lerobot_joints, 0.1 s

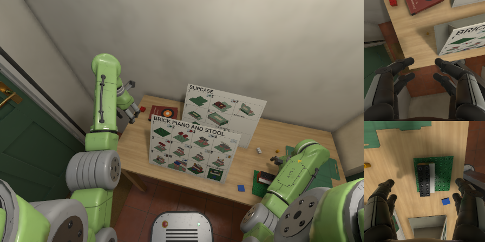R joints 46 -27 58 69 137 124 -67, 324 -445 104, 0 0 -100, -93 37 0, 126, tips 19 -71 148, 18 72 147, -18 72 147, -18 -72 147. L joints 5 -9 96 25 59 -146 114, 520 237 306, 0 0 -100, -49 -87 0, 41, tips 19 28 146, 18 -29 147, -18 -28 146, -18 28 146. Torso joints 827. Base. Head 0 55. Camera 104 0 863, 57 0 -82, 0 -100 0
{"right_j1.pos": 45.6, "right_j2.pos": -27.4, "right_j3.pos": 58.3, "right_j4.pos": 69.1, "right_j5.pos": 136.7, "right_j6.pos": 124.2, "right_j7.pos": -67.3, "right_grip.pos": 100, "right_thumb_x.pos": 18.5, "right_thumb_y.pos": -70.6, "right_thumb_z.pos": 147.6, "right_index_x.pos": 18.4, "right_index_y.pos": 72.3, "right_index_z.pos": 147.0, "right_middle_x.pos": -18.4, "right_middle_y.pos": 71.9, "right_middle_z.pos": 146.9, "right_ring_x.pos": -18.4, "right_ring_y.pos": -72.4, "right_ring_z.pos": 147.1, "left_j1.pos": 5.0, "left_j2.pos": -8.6, "left_j3.pos": 96.1, "left_j4.pos": 24.6, "left_j5.pos": 58.6, "left_j6.pos": -146.3, "left_j7.pos": 114.4, "left_grip.pos": 33, "left_thumb_x.pos": 18.5, "left_thumb_y.pos": 28.4, "left_thumb_z.pos": 146.3, "left_index_x.pos": 18.4, "left_index_y.pos": -28.9, "left_index_z.pos": 146.5, "left_middle_x.pos": -18.4, "left_middle_y.pos": -28.3, "left_middle_z.pos": 146.3, "left_ring_x.pos": -18.4, "left_ring_y.pos": 28.0, "left_ring_z.pos": 146.5, "t1.pos": 826.7, "forward.pos": 0.0, "left.pos": 0.0, "turn_left.pos": 0.0, "pan.pos": 0.0, "tilt.pos": 55.0}

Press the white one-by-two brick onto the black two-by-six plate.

{"right_j1.pos": 45.5, "right_j2.pos": -27.4, "right_j3.pos": 58.3, "right_j4.pos": 69.1, "right_j5.pos": 136.7, "right_j6.pos": 124.2, "right_j7.pos": -67.3, "right_grip.pos": 100, "right_thumb_x.pos": 18.5, "right_thumb_y.pos": -71.0, "right_thumb_z.pos": 146.7, "right_index_x.pos": 18.4, "right_index_y.pos": 73.6, "right_index_z.pos": 146.9, "right_middle_x.pos": -18.4, "right_middle_y.pos": 71.9, "right_middle_z.pos": 146.4, "right_ring_x.pos": -18.4, "right_ring_y.pos": -72.5, "right_ring_z.pos": 147.0, "left_j1.pos": 5.0, "left_j2.pos": -8.6, "left_j3.pos": 96.1, "left_j4.pos": 24.6, "left_j5.pos": 58.6, "left_j6.pos": -146.3, "left_j7.pos": 114.4, "left_grip.pos": 33, "left_thumb_x.pos": 18.5, "left_thumb_y.pos": 27.9, "left_thumb_z.pos": 146.4, "left_index_x.pos": 18.4, "left_index_y.pos": -28.6, "left_index_z.pos": 146.5, "left_middle_x.pos": -18.4, "left_middle_y.pos": -28.3, "left_middle_z.pos": 146.1, "left_ring_x.pos": -18.4, "left_ring_y.pos": 27.7, "left_ring_z.pos": 145.9, "t1.pos": 826.7, "forward.pos": 0.0, "left.pos": 0.0, "turn_left.pos": 0.0, "pan.pos": 0.1, "tilt.pos": 55.0}
